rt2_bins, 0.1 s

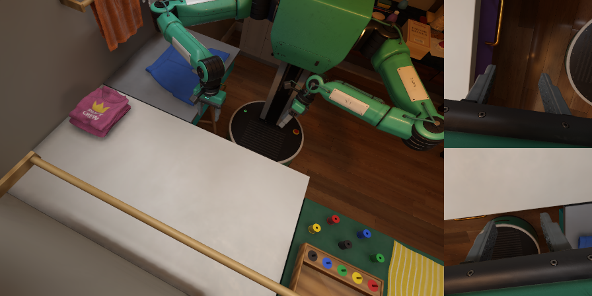R 559 -244 941, 11 5 -99, 1 -100 -5, 60. L 385 41 874, 34 -25 -91, -93 1 -36, 60. Base. Camera 1071 -24 1664, -48 -13 -87, -41 91 9

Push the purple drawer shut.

1 128 128 128 128 128 128 115 128 128 128 128 128 128 116 128 128 128
